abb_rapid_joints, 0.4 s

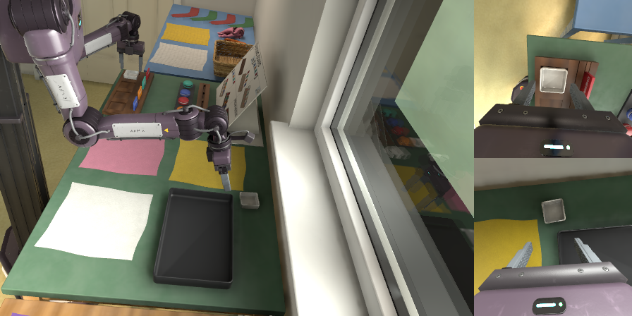R joints 10 3 13 94 -3 -87 4, 548 -336 94, 29 -8 -96, -24 -97 0, 85. L joints -8 -7 45 113 6 -102 -155, 289 461 62, 0 0 -100, 97 -24 0, 70. Torso joints 795. Base. Camera 246 -1150 846, 29 74 -61, 96 -25 16
T_ROB_R: MoveAbsJ [9.9,3.0,12.9,94.1,-3.3,-87.1,4.3], vmax, fine, tool0;
T_ROB_R: g_MoveTo 85.4;
T_ROB_L: MoveAbsJ [-8.5,-6.7,44.7,112.5,6.4,-101.9,-155.4], vmax, fine, tool0;
T_ROB_L: g_MoveTo 70.1;
Set_torso [795.2];
Set_base [0.0,0.0,0.0];

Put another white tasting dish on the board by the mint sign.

T_ROB_L: MoveAbsJ [-13.8,-7.4,35.3,121.2,8.1,-105.9,-147.9], vmax, fine, tool0;
Set_base [0.1,0.2,0.0];
